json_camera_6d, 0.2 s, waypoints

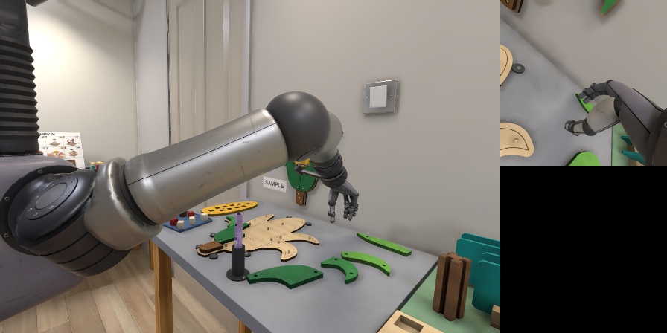R 245 137 684, -3 99 13, 86 -4 51, 47, tips 13 10 105, 20 70 105, 5 69 105, -8 34 55. Base. Camera 286, 2 -99 -13
{"arm": {"position": [0.245, 0.137, 0.684], "rotation": [-0.508, -0.127, 0.852, 0.861, -0.038, 0.508], "gripper": 0.047, "thumb": [0.013, 0.010, 0.105], "index": [0.020, 0.070, 0.105], "middle": [0.005, 0.069, 0.105], "ring": [-0.008, 0.034, 0.055]}, "base": [0.000, 0.000, 0.000]}

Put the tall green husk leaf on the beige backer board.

{"arm": {"position": [0.311, 0.148, 0.664], "rotation": [-0.592, -0.117, 0.798, 0.806, -0.056, 0.590], "gripper": 0.048, "thumb": [0.013, 0.010, 0.105], "index": [0.020, 0.069, 0.105], "middle": [0.005, 0.070, 0.105], "ring": [-0.008, 0.034, 0.055]}, "base": [0.000, 0.000, 0.000]}
